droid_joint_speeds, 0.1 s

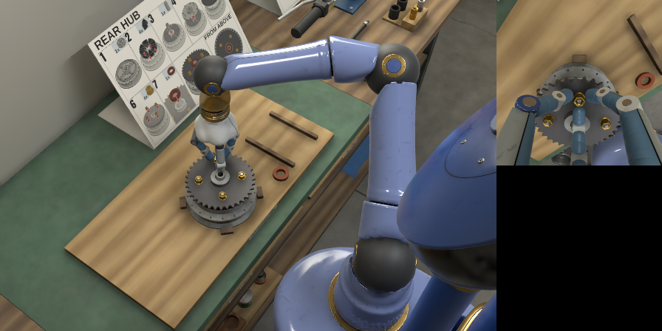R joints 61 53 87 105 -55 79 -161, 489 -40 112, 0 0 -100, -94 -35 0, 20, tips 0 -18 146, 15 9 146, -16 8 146. Torso joints 468. Camera -63 538 1157, 37 -46 -80, -77 -63 0

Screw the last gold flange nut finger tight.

[0.00, -0.03, -0.03, 0.00, 0.02, -0.03, 0.12, 0.87, 0.000, 0.021, 0.000, 0.000, 0.000, 0.000, 0.021, 0.000, 0.000, 0.000]
